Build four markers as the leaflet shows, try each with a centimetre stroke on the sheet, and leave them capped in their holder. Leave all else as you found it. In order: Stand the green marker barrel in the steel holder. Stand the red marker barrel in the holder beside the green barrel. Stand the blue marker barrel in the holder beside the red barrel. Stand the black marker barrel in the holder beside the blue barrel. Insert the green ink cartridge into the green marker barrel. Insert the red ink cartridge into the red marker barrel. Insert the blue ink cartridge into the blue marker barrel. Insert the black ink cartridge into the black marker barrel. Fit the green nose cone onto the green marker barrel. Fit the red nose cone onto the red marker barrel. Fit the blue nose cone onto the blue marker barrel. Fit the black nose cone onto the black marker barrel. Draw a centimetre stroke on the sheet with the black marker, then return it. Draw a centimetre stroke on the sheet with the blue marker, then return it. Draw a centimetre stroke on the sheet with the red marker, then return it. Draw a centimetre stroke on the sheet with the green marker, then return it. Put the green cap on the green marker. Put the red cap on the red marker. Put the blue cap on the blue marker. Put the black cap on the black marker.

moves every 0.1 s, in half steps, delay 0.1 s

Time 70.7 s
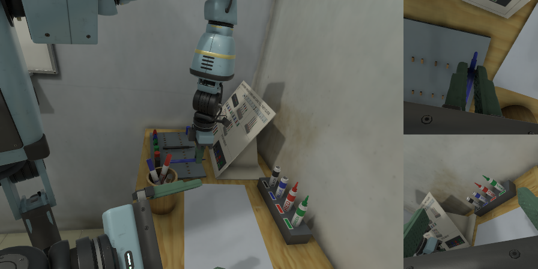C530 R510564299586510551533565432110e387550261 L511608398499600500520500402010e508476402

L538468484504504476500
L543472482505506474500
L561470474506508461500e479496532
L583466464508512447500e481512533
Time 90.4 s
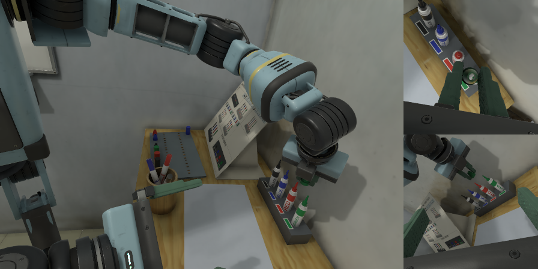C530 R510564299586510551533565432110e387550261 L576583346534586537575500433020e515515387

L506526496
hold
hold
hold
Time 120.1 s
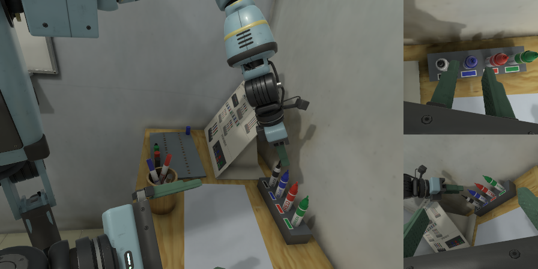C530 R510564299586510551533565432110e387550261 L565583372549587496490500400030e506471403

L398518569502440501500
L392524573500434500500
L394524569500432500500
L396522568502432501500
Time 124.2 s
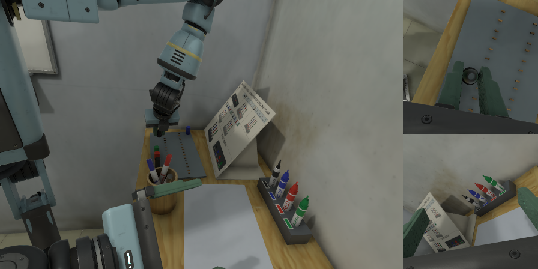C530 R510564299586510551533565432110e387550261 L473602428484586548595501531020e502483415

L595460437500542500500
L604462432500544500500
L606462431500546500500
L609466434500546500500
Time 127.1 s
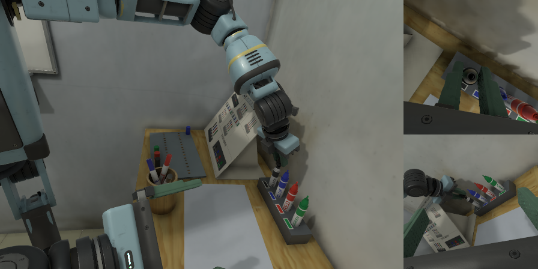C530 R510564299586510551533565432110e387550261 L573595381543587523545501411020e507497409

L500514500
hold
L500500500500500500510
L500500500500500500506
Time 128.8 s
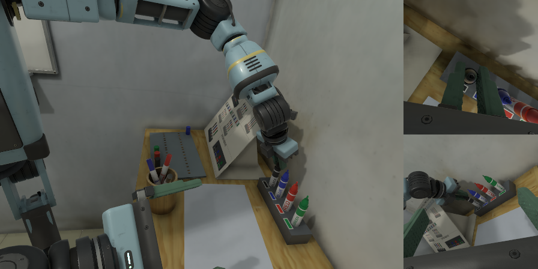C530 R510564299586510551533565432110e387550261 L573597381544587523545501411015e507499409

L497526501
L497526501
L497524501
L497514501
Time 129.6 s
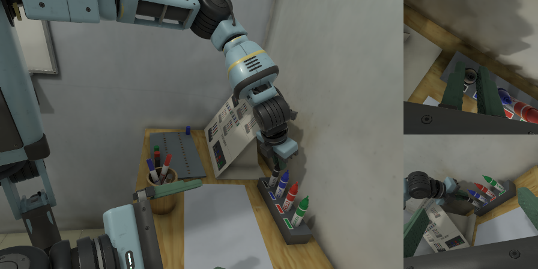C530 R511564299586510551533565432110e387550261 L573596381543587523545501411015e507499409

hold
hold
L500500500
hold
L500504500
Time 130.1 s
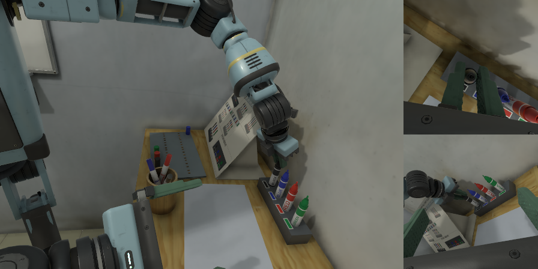C530 R510564299586510551533565432110e387550261 L573595381543587523545501411015e507497409

L500508500
L500508500
L500506500500500500514
L498504499
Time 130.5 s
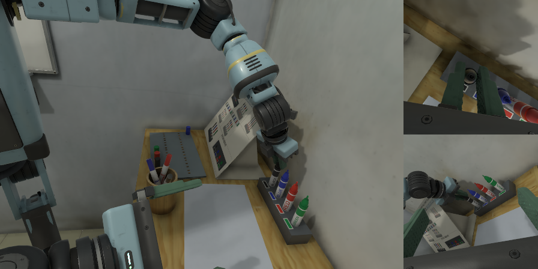C530 R510564299586510551533565432110e387550261 L573596381543587523545501411022e507499409

hold
hold
L500496500
L494474498
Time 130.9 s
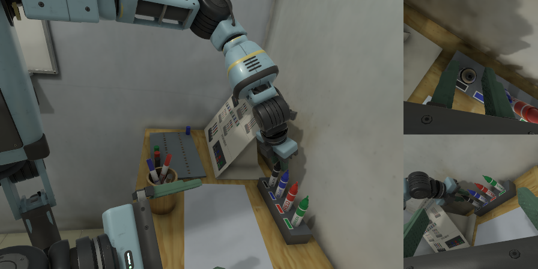C530 R510564299586510551533565432110e387550261 L573597380543587523545501411029e507499409

L489448495501500498500
L483442493503502493500
L482460492506502485500
L485500495514504473500
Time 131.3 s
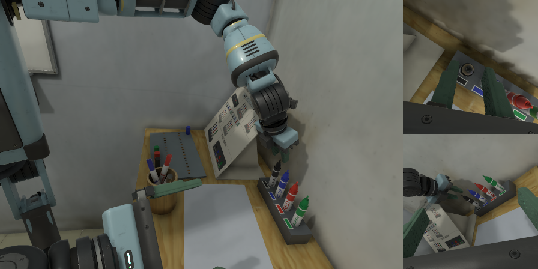C530 R510564299586510551533565432110e387550261 L570586379549584525545501410029e506489410

L490538498519506462500
L491562496520508454505
L489568495520508448500
L485570494523508447500
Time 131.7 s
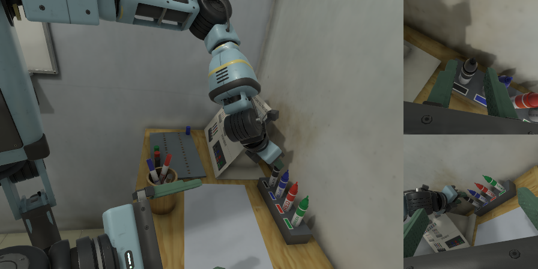C530 R510564299586510551533565432110e387550261 L568595379570564531541501409034e507500409

L485558494520508454500e482624481
L489542495514506467500
L495520496
L498504499502500494500
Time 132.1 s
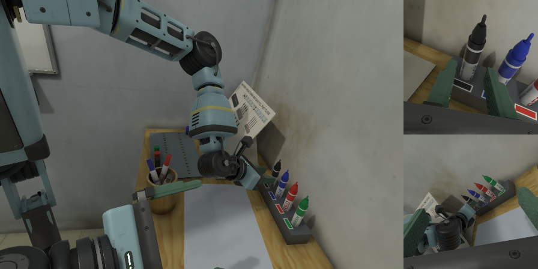C530 R510564299586510551533565432110e387550260 L565606377586538534536501407034e504525406

hold
hold
L500502500
hold
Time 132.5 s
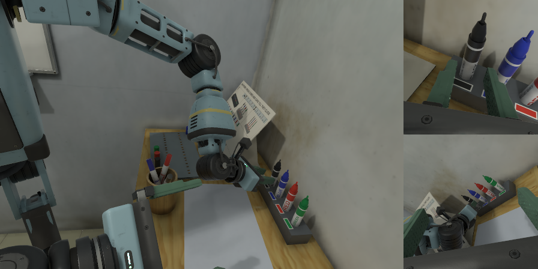C530 R510564299586510551533565432110e387550261 L565606377587536534536501407034e503527406

L509504504
L524510510
L529512513
L528512512
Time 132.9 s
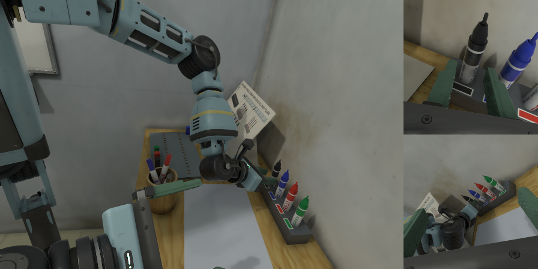C530 R510564299586510551533565432110e387550261 L569607379587536534536501407034e503527406

L525510508
L519508506
L511504505
L506502502500500500466
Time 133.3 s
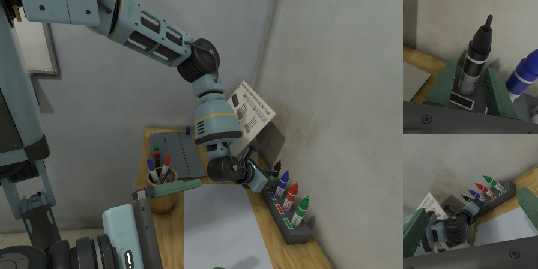C530 R510564299586510551533565432110e387550261 L573609381587536534536501407034e503529405

L504502502
hold
hold
L500500500
L500484500
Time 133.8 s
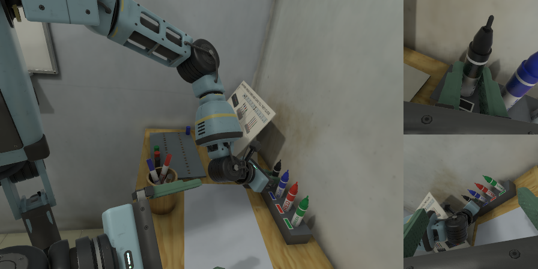C530 R510564299586510551533565432110e387550261 L574610381587536534536501407020e503530405

L500460500
L500438500
L500430500
L500428500496500500500
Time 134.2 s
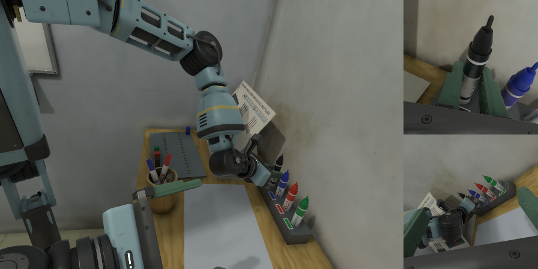C530 R510564299586510551533565432110e387550261 L574602381587536534536501407020e504523407

L499430497490500498500
L494420493476500494500
L487406490458498491500
L477412483437496495500
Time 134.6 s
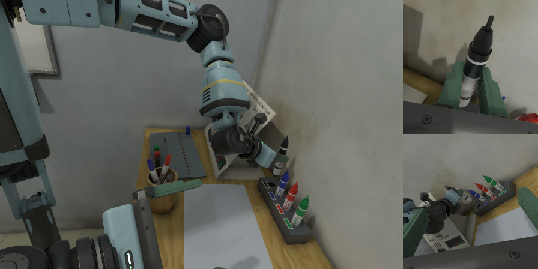C530 R510564299586510551533565432110e387550261 L573586380587538531536492407020e507506409

L465436476419494500500e488382503
Re498500504 L460462472409492504500e477406512
L459478469403490508500
L454498469402490514500
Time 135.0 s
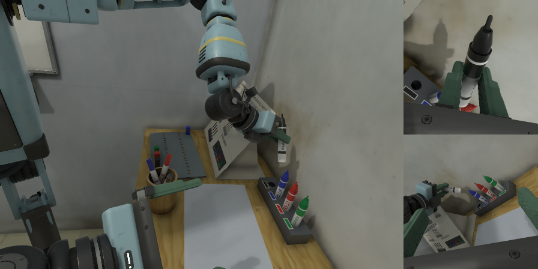C530 R510563299586509551533565432110e387550262 L567571375587548511540443428020e504481411

L455496468406490516500
L451506468410490522500
L445516465413490530500
L442526464419490537500
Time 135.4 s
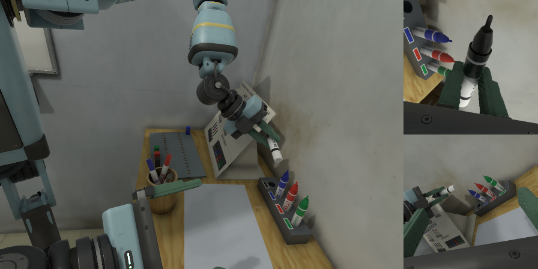C530 R510564299586510551533565432110e387550261 L556571368581555481553417483020e499474416

L440536463427490543500
L439546465434492548500
L441560466440494548500
L444570467445496546500
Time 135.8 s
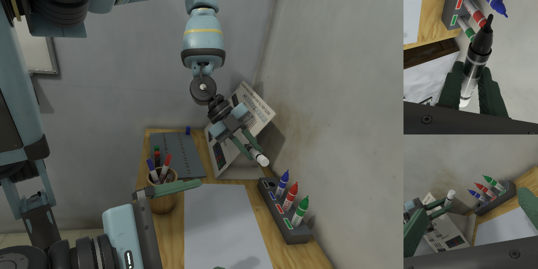C530 R510564299586510551533565432110e387550261 L543578361566560454575441530020e495478422

L453578473457496540500
L467586481469496532500
L481594488478494521500
L492596494488494512500
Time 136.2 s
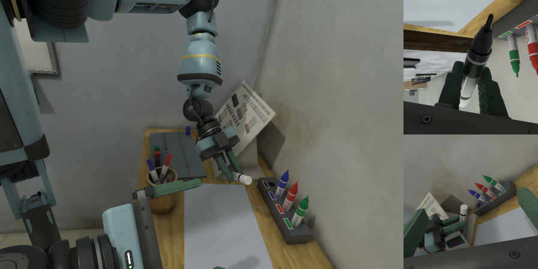C530 R510564299586510551533565432110e387550261 L533597355549558435586480547020e502496417

L498584499495494507500
L499564502498496504500
L499540502499498502500
hold
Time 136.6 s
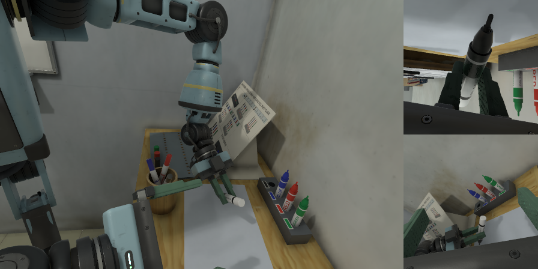C530 R510564299586510551533565432110e387550261 L532613354549558434585486551020e506506411

L500504500
hold
hold
hold
L500506500500498500508
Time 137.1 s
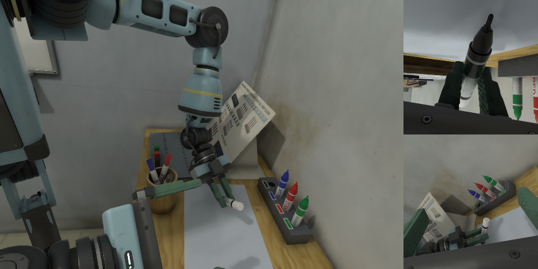C530 R510564299586510551533565432110e387550261 L532615354549558435585486551020e506508410

L500512500498498499500
L500514500
L502512501
L503506497
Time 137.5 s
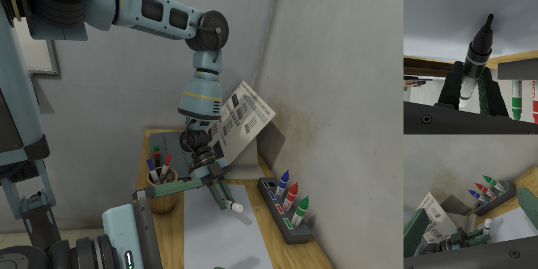C530 R510564299586510551533565432110e387550261 L532617354550557434584486552020e507511408

L506504492
L507502488
L510502487
L510500487
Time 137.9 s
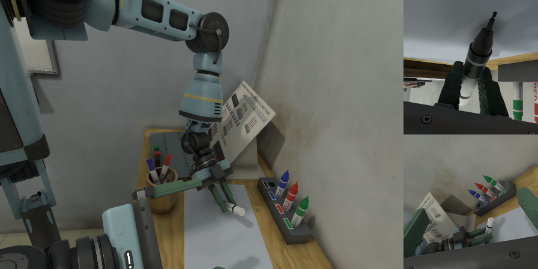C530 R510564299586510551533565432110e387550261 L534618352549557435584486552020e507512408

L508500491
L505494493
L502484496
L499464502500502500500
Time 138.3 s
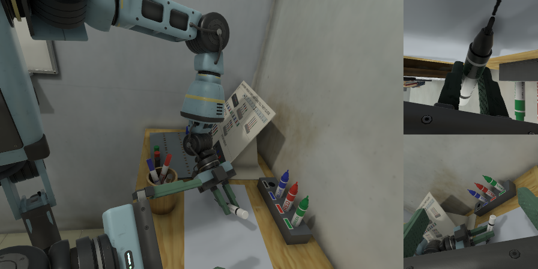C530 R510564299586510551533565432110e387550261 L535617351549557434584486552020e507512407

L495442507501502498500
L493412512504504495500
L492390514505506493500e458410562
L500380524514506487500e443402567
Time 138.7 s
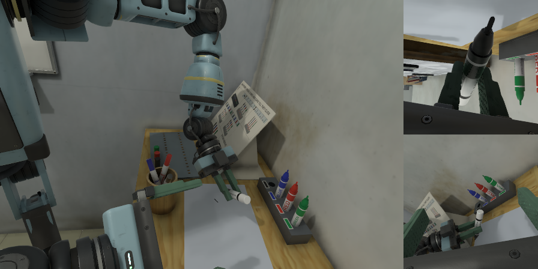C530 R510564299586510551533565432110e387550261 L534602353549558435585483550020e504501414

L510384537525506478500
L525398552539508465500
L538418562550506456500e471416503
L551434568561506450500
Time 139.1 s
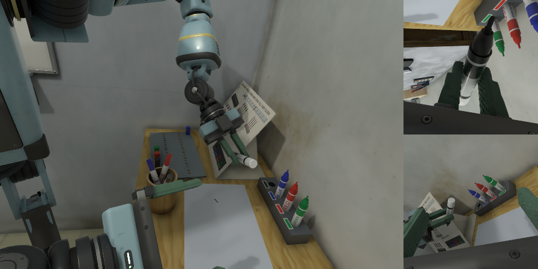C530 R510564299586510551533565432110e387550261 L539577363561560448579451536020e491476425

L560444572573508447500
L564456565582510453500
L561470555587512461500
L559484541587512470500
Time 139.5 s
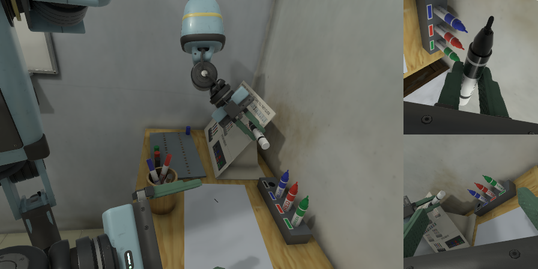C530 R510564299586510551533565432110e387550261 L552567377578558478557419490020e493465417

L555496530588510479500
L551506522587510485500
L549512517590510489500
L550526511588510492500
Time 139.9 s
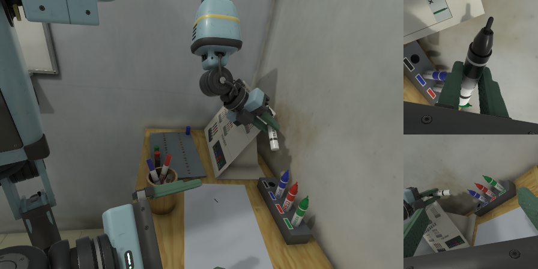C530 R510564299586510551533565432110e387550261 L563568383585553507544437436020e503468406

L547542503586510498500
L540562498577510503500
L531578494562510507500
L522586490549508508500
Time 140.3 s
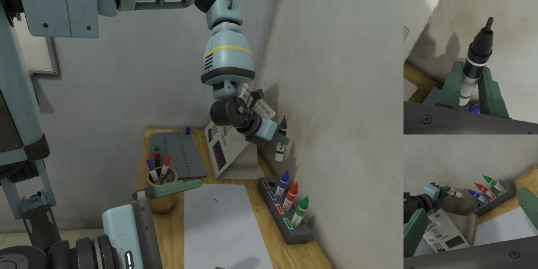C530 R510564299586510551533565432110e387550261 L572580382585544528539483410020e508492407

L515580491532506507500
L507572494520504504500
L505558493
L501546492503504499500e479564504
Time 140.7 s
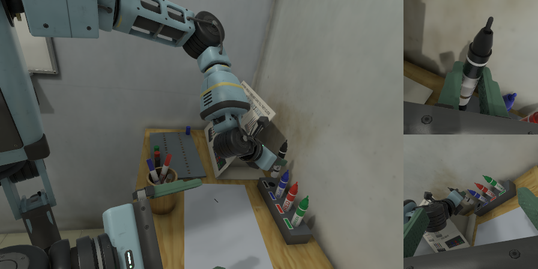C530 R510564299586510551533565432110e387550261 L574594382584542534537500407020e504513411

L501526494
hold
L501498498500500500500
hold
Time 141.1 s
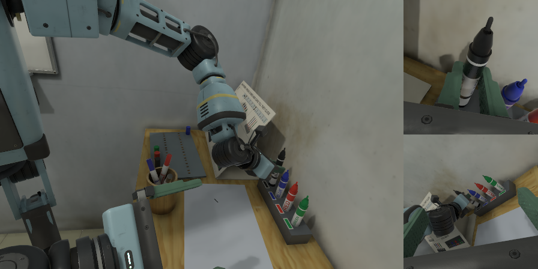C530 R510564299586510551533565432110e387550261 L574599381585542533536501407020e502522411

hold
L502506501501500498490
L503512499
L500514500501500498500
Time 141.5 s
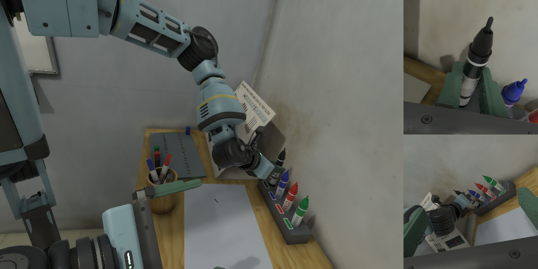C530 R510564299586510551533565432110e387550261 L574600381585541533536501407020e501523411

L500512500
L500514500
L500518500
L500524500
